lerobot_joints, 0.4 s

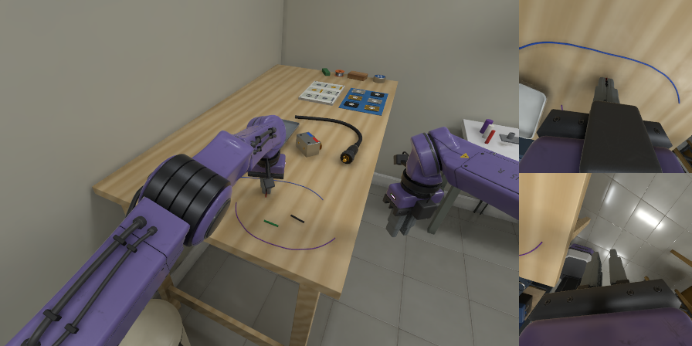R joints 110 22 62 64 86 97 -22, 622 -154 52, 0 0 -100, 47 -88 0, 18. L joints 113 -14 -16 43 39 -70 29, 710 182 15, 20 3 -98, 16 -99 0, 3. Torso joints 602. Camera 132 25 531, 76 23 -61, 30 -96 0
{"right_j1.pos": 109.9, "right_j2.pos": 21.6, "right_j3.pos": 62.2, "right_j4.pos": 64.2, "right_j5.pos": 86.4, "right_j6.pos": 96.9, "right_j7.pos": -21.7, "right_grip.pos": 19, "left_j1.pos": 112.5, "left_j2.pos": -14.1, "left_j3.pos": -16.2, "left_j4.pos": 43.2, "left_j5.pos": 38.8, "left_j6.pos": -70.2, "left_j7.pos": 29.1, "left_grip.pos": 3, "t1.pos": 602.0}

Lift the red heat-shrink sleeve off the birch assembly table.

{"right_j1.pos": 109.9, "right_j2.pos": 21.5, "right_j3.pos": 62.2, "right_j4.pos": 64.0, "right_j5.pos": 86.4, "right_j6.pos": 96.9, "right_j7.pos": -21.8, "right_grip.pos": 19, "left_j1.pos": 112.3, "left_j2.pos": -14.2, "left_j3.pos": -16.2, "left_j4.pos": 43.2, "left_j5.pos": 38.7, "left_j6.pos": -69.9, "left_j7.pos": 29.0, "left_grip.pos": 7, "t1.pos": 601.8}
